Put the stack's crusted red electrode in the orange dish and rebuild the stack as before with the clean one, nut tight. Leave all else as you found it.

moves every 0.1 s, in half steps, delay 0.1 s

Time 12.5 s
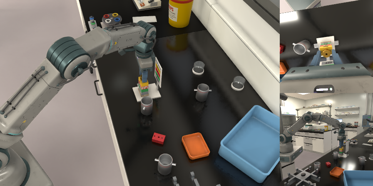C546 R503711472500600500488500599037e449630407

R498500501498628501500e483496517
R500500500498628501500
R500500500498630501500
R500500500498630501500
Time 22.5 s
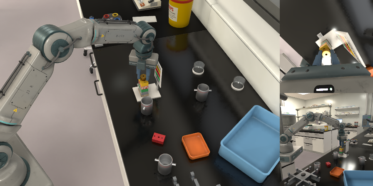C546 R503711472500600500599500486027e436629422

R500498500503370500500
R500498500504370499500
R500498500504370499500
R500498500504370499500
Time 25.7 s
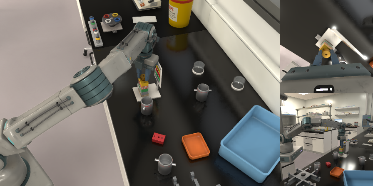C546 R503712473501600499589499454027e465645393

R498496501500550503510e499500498
R498496501500600503500
R499498498500630503500
R499500498500630503500
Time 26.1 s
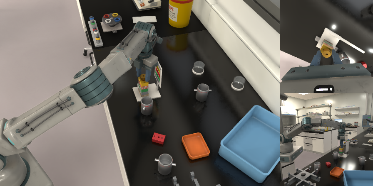C546 R503711473501600499570499429037e465644394

R500500500498630504500
R500498500498630504500
R500500500497630503500e484482512
R502500499498630501500
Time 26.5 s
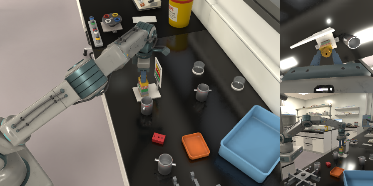C546 R503711473500600500488500401037e461639396

R500500500497630503500
R500498500497630503500
R498500501497630503500e482486516
R500500500497630503500
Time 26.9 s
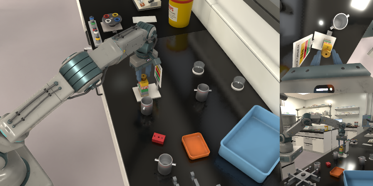C546 R503711472500600500415500447037e458635399

R500500500497630503500
R500498500497630503500
R500498500498628501500
R502500499498628501500
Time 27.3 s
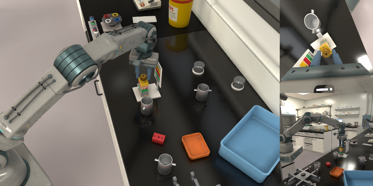C546 R503711472500600500406500533037e454632402

R500500500497630503500e482490516
R498500501497630503500
R500500500497630503500
R502500499498630501500
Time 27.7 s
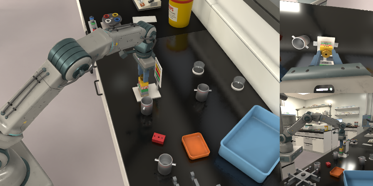C546 R503711472500600500466500594037e450630406

R500500500498630501500
R499500498498630501500
R500500500497630503500e482498519
R500500500497630503500
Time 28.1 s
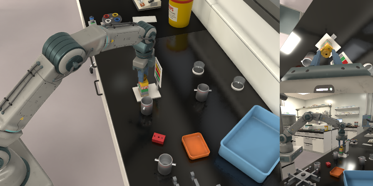C546 R503711472500600500552500585037e445628411

R502500499498630501500
R500498500498628501500
R499498498498628501500
R502500499498624501500
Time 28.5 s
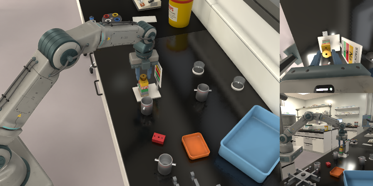C546 R503710472500600500599500513037e441628415

R500500500498598501500e488500513
R500500500498568501500
R500500500498550501500
R500502500498546501500e486504518
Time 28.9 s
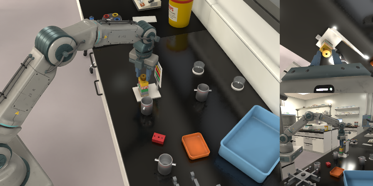C546 R503710472500600500585500447037e439628418

R499502498497546500500e468508536
R500502500499538498500e460512546
hold
R500498500500506500500
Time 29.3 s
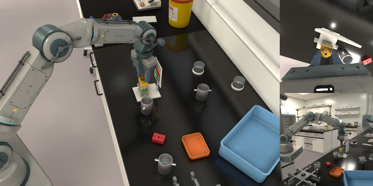C546 R503711472500600500564500423037e434629424

hold
R502500499
R500500500500494500463
R500500500502454499500
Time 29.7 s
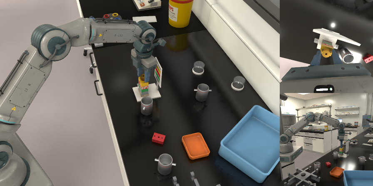C546 R503710472500600500562500422037e433630425

R500500500502408499500
R500500500502378499500
R500500500502372499500
R500500500502370499500
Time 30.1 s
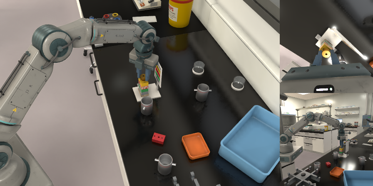C546 R503710472500600500593500462027e435629423

R498500501502370499500
R498500501504370499500
R498500501504370499500
R498500501504370499500
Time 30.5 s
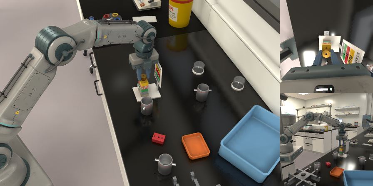C546 R503711472500600499588501548027e438628418

R498500501503370497500
R498498501504370499500
R498498501504370499500
R498498501504370499500
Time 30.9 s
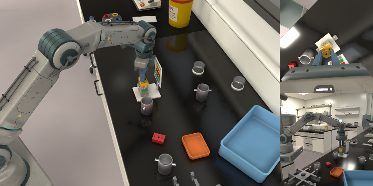C546 R503711472500600499517501599027e442628414

R497498500504370499500
R497498500504370499500
R497498500504370502500
R497498500504370502500
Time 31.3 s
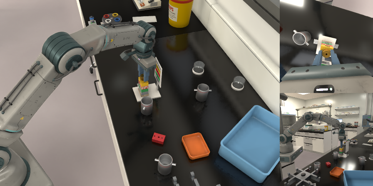C546 R503711472501600499434501575027e446629410

R497498500503370500500
R497498500503370500500
R497498500503370500500
R499498498504370499500e527512473
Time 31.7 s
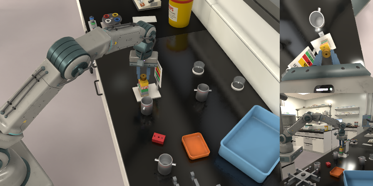C546 R503711472500600499400500495027e450630406

R500498500504370499500
R500498500504370499500
R500498500504370499500
R500498500504370499500
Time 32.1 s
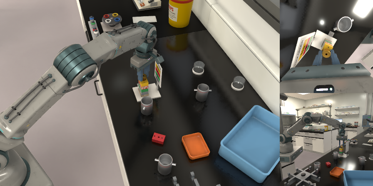C546 R503711472500600499441499419027e455633402

R500496500506372498500
R500494500506372498500
R500492500506374498500
R500492500504402499500
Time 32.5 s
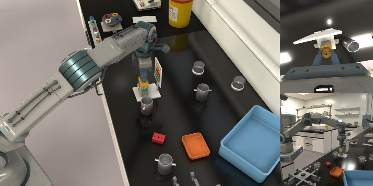C546 R503711472500600499526499403027e458636399

R500498500503434500500
R500500500500456500500
R500500500500462500500
R498498501500464500500e510512494
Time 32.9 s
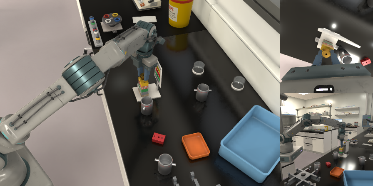C546 R503710472500600500572500430027e460638397

R499498498502464499500e519518486
R499498498502466499500e536544474
R502498499500478500500e531544478
hold
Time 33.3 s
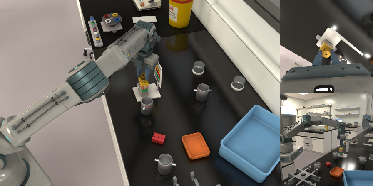C546 R503710472501600500587499450027e464642394

hold
R499500498500500500500
hold
R500490500
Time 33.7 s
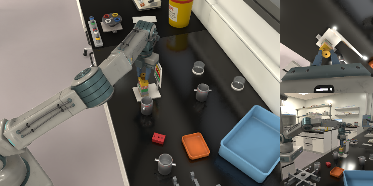C546 R503710472500600500589500454027e466645393

R500470500e500500497
R488454505
R465448512500502500500
R437466526500504500500
